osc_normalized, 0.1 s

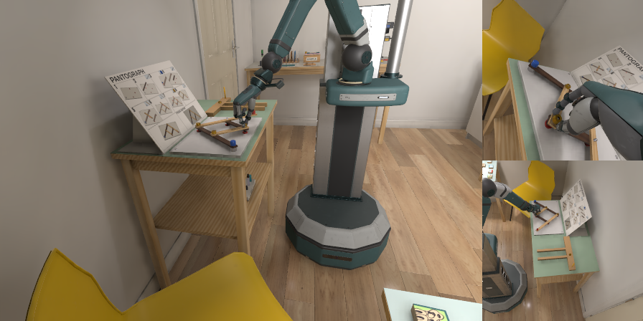R 376 -408 854, 4 -5 -100, 59 -81 6, 0, tips 4 37 124, 27 55 125, 7 44 70. Base. Camera 1284 -164 1174, -85 -25 -46, -25 97 -7

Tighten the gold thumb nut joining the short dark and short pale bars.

[0.000, 0.000, 0.000, 0.000, 0.000, 0.000, 0.99, 0.000, 0.000, 0.000, 0.000, 0.000, 0.000, 0.000, 0.000, 0.000, 0.000, 0.000, 0.000]
